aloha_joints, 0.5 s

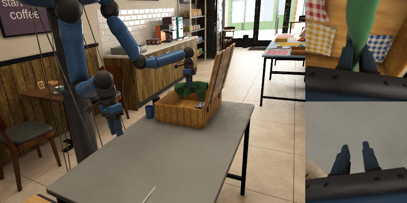R joints 39 -12 125 3 -105 -98, 316 -396 1011, 13 -5 -99, -85 50 -14, 29. L joints 17 19 84 0 -103 -32, 530 357 987, 0 0 -100, 25 97 0, 19. Torso joints 841. Base. Camera 714 -1187 1451, -26 90 -34, 96 25 -7
[0.302, 0.334, 1.465, -0.003, -1.798, -0.561, 0.20, 0.688, -0.213, 2.182, 0.050, -1.833, -1.712, 0.31, 0.841, 0.000, 0.000, 0.000]

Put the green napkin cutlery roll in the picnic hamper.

[0.334, 0.359, 1.389, -0.004, -1.746, -0.593, 0.13, 0.689, -0.213, 2.181, 0.050, -1.833, -1.713, 0.31, 0.841, 0.000, 0.000, 0.000]
